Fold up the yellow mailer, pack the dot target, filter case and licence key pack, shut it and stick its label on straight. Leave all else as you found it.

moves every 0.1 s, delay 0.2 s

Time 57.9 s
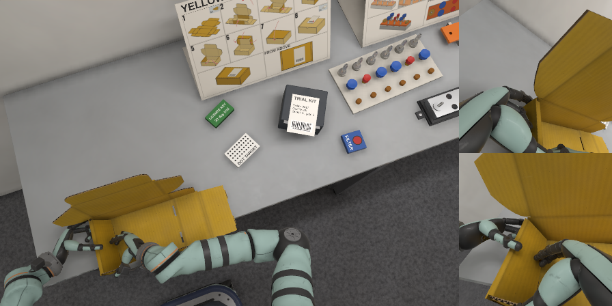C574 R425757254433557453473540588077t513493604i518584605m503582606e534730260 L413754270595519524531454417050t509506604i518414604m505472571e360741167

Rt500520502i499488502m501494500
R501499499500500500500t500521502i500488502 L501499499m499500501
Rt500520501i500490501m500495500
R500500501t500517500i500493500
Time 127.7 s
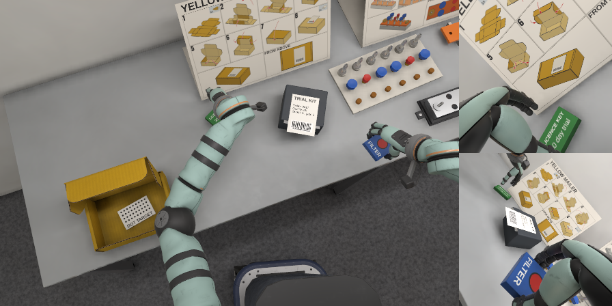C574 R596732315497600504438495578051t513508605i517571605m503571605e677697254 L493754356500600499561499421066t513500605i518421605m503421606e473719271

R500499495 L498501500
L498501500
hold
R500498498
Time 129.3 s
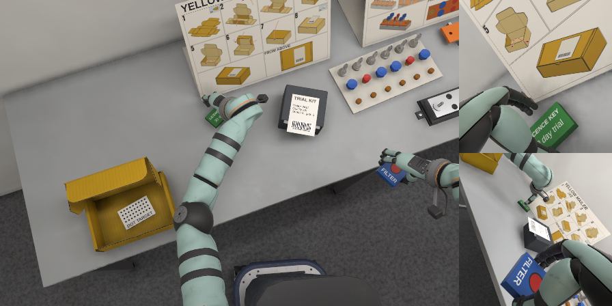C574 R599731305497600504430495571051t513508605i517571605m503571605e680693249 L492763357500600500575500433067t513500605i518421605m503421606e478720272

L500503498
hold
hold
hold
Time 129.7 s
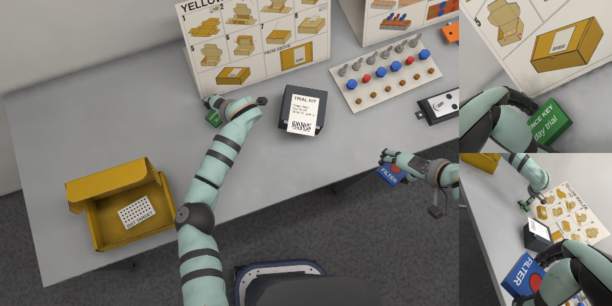C574 R599731305497600504430495571051t513508605i517571605m503571605e680693249 L492766357500600500574500433067t513500605i518421605m503421606e479721272

hold
hold
L498499499
hold
L499498499
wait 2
Lt500497500i500502500m500502500
Lt500492500i500508500m500508500
Lt500488500i500511500m500512500
Lt500488500i500511500m500512500
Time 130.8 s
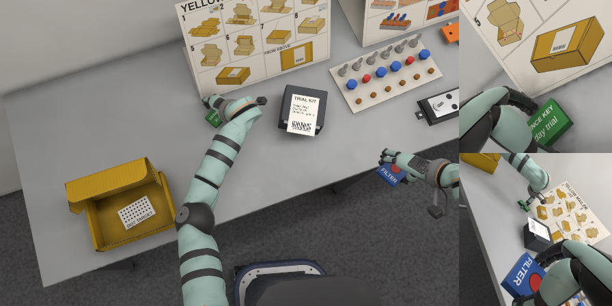C574 R599731305497600504430495571051t513508605i517571605m503571605e680693249 L491766357500600500574500433064t513499605i518422605m503422606e479721272

Lt500498500i500501500m500501500
Lt500490499i500506499m500503499
Lt501481496i500511498m500506498
Lt502475495i500516498m500509498
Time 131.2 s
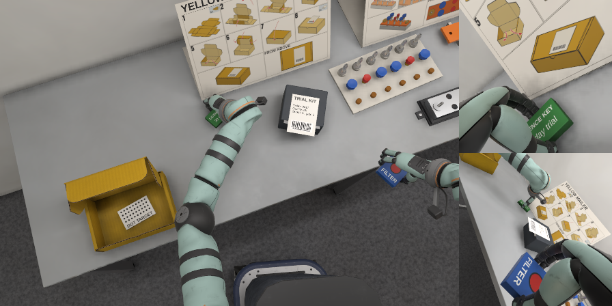C574 R599731305497600504430495571051t513508605i517571605m503571605e680693249 L491766357500600500574500433045t513489605i518432606m503432606e479721272

Li500515498m500509498
Rt500520498 Lt501477494i499517497m500511498
hold
Lt501480495i499514497m500509498
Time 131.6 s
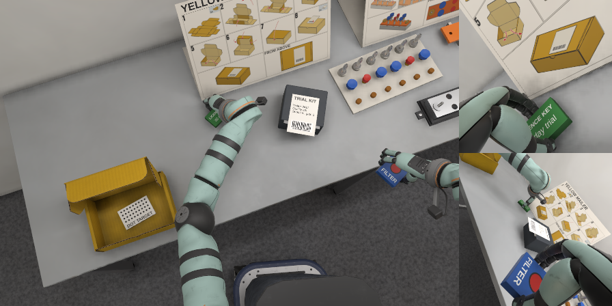C574 R599731305497600504430495571051t513508605i517571605m503571605e680693249 L491766357500600500574500433039t513485604i518434605m503433605e479721272

Rt501521497i500487499 Lt501483496i500512498m501508498
Rt501523496i500486498m501492498 L500497499t501486498i500509499m501506499
L500491499t500487498i500508499m501505499
L499484498t500489498i500507499
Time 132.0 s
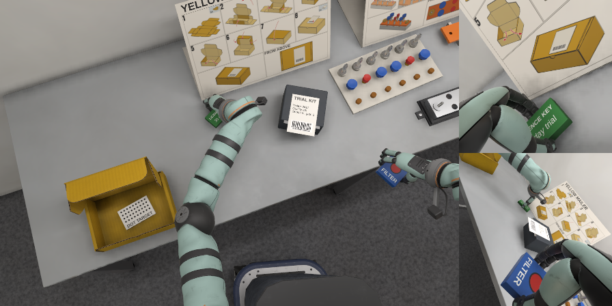C574 R599731305497600504430495571051t512508605i517571605m503572605e680693249 L491766357500600500574500433039t513486604i517435605m503434605e479720272

Rt501522497i500487499m500492499 L499476498i500506499m500504499
Rt501520497i500488499 L499468499500501500500i500507499e495488505
Rt501516498i500490499m500494499 L499457499500504500500t501485498i500509499m500506499
Rt501514499i499492500 L500450498500507500500t501481497i500512499m500507499
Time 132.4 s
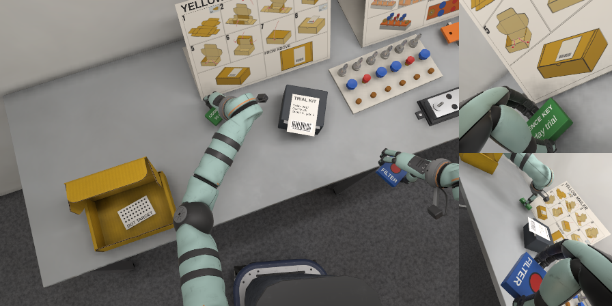C574 R599731305497600504430495571051t512508605i518571605m504572605e680693249 L491758357500600500574500433040t513487604i518434605m504434605e477718273

Rt501512499i499493500m500495500 L499459494500512500500t501479496i500513498m500508499
Rt501514499i499492500 L500472489501517500500t501480496
R499498499t501518498i500490499m500494499 L500480479501523500500t501483497i499511498
Rt502520498i500487499m500492499 L500484467501528500500t501485497i499509498m500506498e463508478
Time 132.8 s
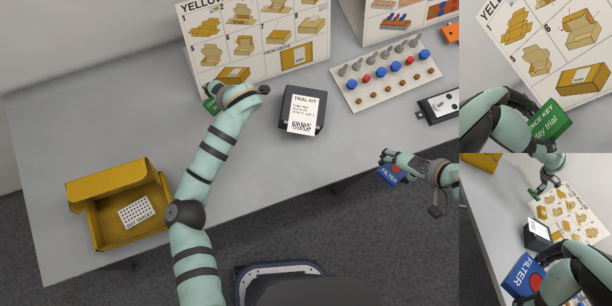C574 R599731305497600504430495571052t512508605i518571605m504572605e680693249 L491740356500600501564501423039t513486604i518435606m504434606e470715272

Rt502521497e499505501 L501487453501534500500t501488498i499507499m500505499
L502489441500539500500t501489498i500506499
Rt501520498i500488499 L503491431500542500500
Rt501519498i500489499m500493499 L504493423500545499500t501486498i500508499
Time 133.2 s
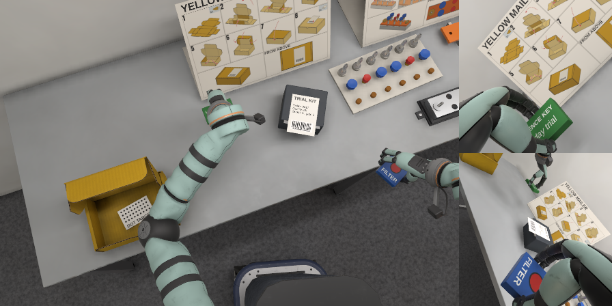C574 R599731305496600503430495571051t513508605i518571605m504572605e680694249 L492734340500600504522504402040t513487604i517435605m503434605e451719259

Rt501518498 L505496416500547499500t501484498i500510499m500506499e461506442
Rt501517498i499490499 L504497419500544500500t501483497e470505445
L503498449499527500500m500507498
Rm500494499 L502499482t501485497m500506498
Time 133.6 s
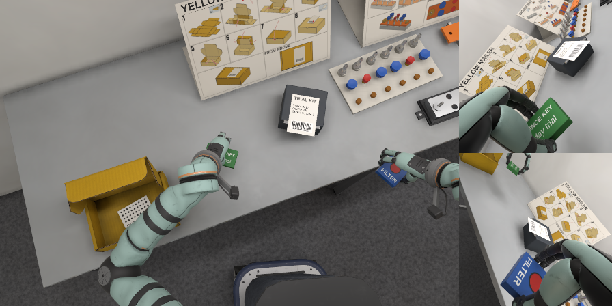C574 R599731305497600504430495571051t513508605i518571605m504572605e680695249 L494731305502600506456506411040t513487604i518434605m503434606e434722234

L501500498498502499500t500486498i500509499
Lt500487498i500508499m500505499
hold
hold
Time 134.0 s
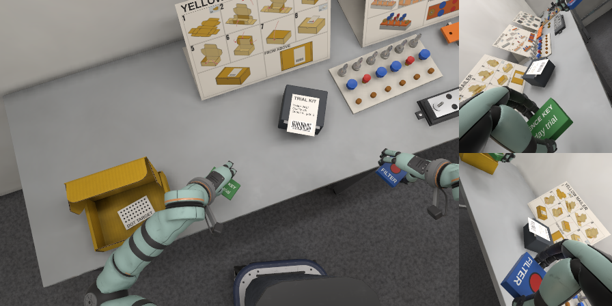C574 R599731305497600503430495571051t513508605i517571605m504572605e680695249 L494731297503600505442506419040t513487604i518435606m503434605e432722231

B499505502
B498515506
L497499499 B497525510
B496535514
